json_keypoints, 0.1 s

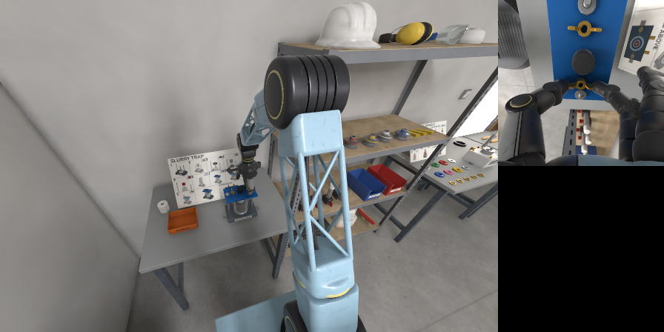R 670 -5 995, 0 0 -100, 100 1 0, 36, tips 0 -31 176, 30 96 176, 0 28 178, -30 99 175. Camera 23 179 1656, 76 -22 -61, -28 -96 0
{"arm": {"points": [669.6, -4.8, 1115.1, 642.1, -5.1, 995.0, 698.0, -4.5, 995.2], "thumb": [0.0, -31.0, 175.8], "index": [30.3, 96.5, 176.0], "middle": [0.0, 28.3, 178.1], "ring": [-30.3, 98.7, 174.6]}}

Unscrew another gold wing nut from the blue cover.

{"arm": {"points": [669.6, -4.8, 1115.6, 641.1, -5.1, 995.5, 699.1, -4.4, 995.7], "thumb": [0.0, -32.2, 175.8], "index": [30.3, 97.0, 176.0], "middle": [0.0, 29.2, 178.1], "ring": [-30.3, 100.3, 174.3]}}
